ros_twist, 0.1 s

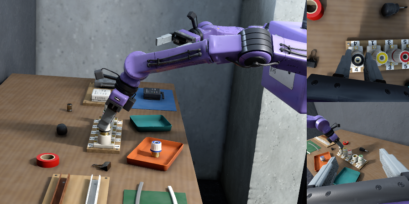R 474 -234 1064, 82 54 -16, 57 -81 13, 94. L 727 115 886, 41 -15 -90, -34 -94 0, 30. Camera 863 1573 1412, -18 -94 -29, -98 17 7

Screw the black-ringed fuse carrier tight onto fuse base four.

right_twist: {linear: {x: 0.000, y: 0.000, z: 0.000}, angular: {x: 0.00, y: 0.00, z: 0.00}}
right_gripper: {position: 0.094}
left_twist: {linear: {x: -0.003, y: -0.002, z: -0.001}, angular: {x: -0.01, y: 0.02, z: -1.52}}
left_gripper: {position: 0.000}
